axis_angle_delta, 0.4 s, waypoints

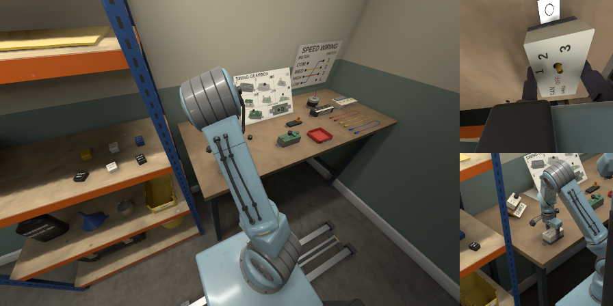R 476 -58 37, -1 0 -100, -100 0 1, 56. Camera 14 151 595, 64 -29 -71, -42 -91 0

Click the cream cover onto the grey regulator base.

position: 0.0 0.0 -1.5; rotation: -0.23 -0.97 0.08 0.2; gripper: 4.5
